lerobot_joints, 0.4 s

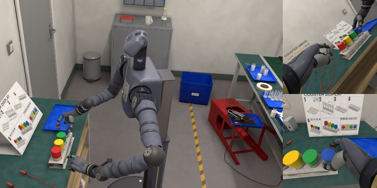R joints 11 27 -45 121 -9 -75 100, 485 -81 102, 34 48 -81, 82 -57 0, 60, tips 16 8 124, 24 84 126, 6 84 125, -10 41 57, -22 41 52. L joints 15 83 -60 110 40 24 19, 439 282 122, 44 -42 -79, -57 54 -61, 0, tips 33 -78 95, 29 -110 121, 5 -40 64, -10 -38 59, -22 -37 54. Torso joints 824. Base. Camera 428 1483 1342, -22 -82 -53, -97 22 7
{"right_j1.pos": 11.5, "right_j2.pos": 27.3, "right_j3.pos": -44.8, "right_j4.pos": 121.4, "right_j5.pos": -9.2, "right_j6.pos": -75.1, "right_j7.pos": 100.5, "right_grip.pos": 63, "right_thumb_x.pos": 15.7, "right_thumb_y.pos": 8.4, "right_thumb_z.pos": 124.5, "right_index_x.pos": 24.2, "right_index_y.pos": 83.7, "right_index_z.pos": 125.7, "right_middle_x.pos": 6.2, "right_middle_y.pos": 83.7, "right_middle_z.pos": 125.3, "right_ring_x.pos": -10.4, "right_ring_y.pos": 41.5, "right_ring_z.pos": 57.2, "right_little_x.pos": -22.1, "right_little_y.pos": 41.3, "right_little_z.pos": 51.9, "left_j1.pos": 15.3, "left_j2.pos": 82.8, "left_j3.pos": -60.2, "left_j4.pos": 109.8, "left_j5.pos": 40.3, "left_j6.pos": 24.4, "left_j7.pos": 18.9, "left_grip.pos": 0, "left_thumb_x.pos": 32.8, "left_thumb_y.pos": -78.0, "left_thumb_z.pos": 94.5, "left_index_x.pos": 29.1, "left_index_y.pos": -109.9, "left_index_z.pos": 121.3, "left_middle_x.pos": 5.3, "left_middle_y.pos": -40.3, "left_middle_z.pos": 64.3, "left_ring_x.pos": -9.8, "left_ring_y.pos": -37.6, "left_ring_z.pos": 58.8, "left_little_x.pos": -21.7, "left_little_y.pos": -37.3, "left_little_z.pos": 54.1, "t1.pos": 823.7, "forward.pos": 0.0, "left.pos": 0.0, "turn_left.pos": 0.0}

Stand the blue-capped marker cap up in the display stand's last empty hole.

{"right_j1.pos": 11.8, "right_j2.pos": 27.4, "right_j3.pos": -44.9, "right_j4.pos": 121.7, "right_j5.pos": -9.0, "right_j6.pos": -75.5, "right_j7.pos": 100.6, "right_grip.pos": 65, "right_thumb_x.pos": 14.8, "right_thumb_y.pos": 7.9, "right_thumb_z.pos": 124.5, "right_index_x.pos": 24.2, "right_index_y.pos": 85.8, "right_index_z.pos": 125.6, "right_middle_x.pos": 6.2, "right_middle_y.pos": 85.5, "right_middle_z.pos": 125.3, "right_ring_x.pos": -10.3, "right_ring_y.pos": 40.4, "right_ring_z.pos": 62.3, "right_little_x.pos": -21.1, "right_little_y.pos": 39.2, "right_little_z.pos": 58.0, "left_j1.pos": 15.3, "left_j2.pos": 82.8, "left_j3.pos": -60.2, "left_j4.pos": 109.8, "left_j5.pos": 40.3, "left_j6.pos": 24.4, "left_j7.pos": 18.9, "left_grip.pos": 0, "left_thumb_x.pos": 32.9, "left_thumb_y.pos": -77.5, "left_thumb_z.pos": 94.9, "left_index_x.pos": 29.0, "left_index_y.pos": -110.0, "left_index_z.pos": 121.3, "left_middle_x.pos": 5.4, "left_middle_y.pos": -40.2, "left_middle_z.pos": 65.0, "left_ring_x.pos": -9.9, "left_ring_y.pos": -37.9, "left_ring_z.pos": 59.1, "left_little_x.pos": -21.5, "left_little_y.pos": -37.4, "left_little_z.pos": 55.0, "t1.pos": 823.8, "forward.pos": 0.1, "left.pos": 0.0, "turn_left.pos": 0.0}
